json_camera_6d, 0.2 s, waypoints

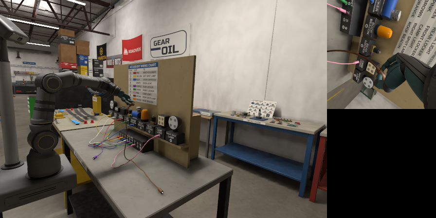R -195 -23 1078, 66 64 -39, 49 3 87, 4, tips 15 27 90, 15 49 91, 5 38 52. Base. Camera 1383, 4 -99 -15
{"arm": {"position": [-0.195, -0.023, 1.078], "rotation": [-0.570, 0.766, 0.296, 0.492, 0.030, 0.870], "gripper": 0.004, "thumb": [0.015, 0.027, 0.090], "index": [0.015, 0.049, 0.091], "middle": [0.005, 0.038, 0.052]}, "base": [0.000, 0.000, 0.000]}

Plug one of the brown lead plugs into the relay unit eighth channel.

{"arm": {"position": [-0.218, 0.048, 1.113], "rotation": [-0.776, 0.593, 0.216, 0.333, 0.094, 0.938], "gripper": 0.000, "thumb": [0.016, 0.039, 0.085], "index": [0.018, 0.038, 0.084], "middle": [0.005, 0.038, 0.052]}, "base": [0.000, 0.000, 0.000]}
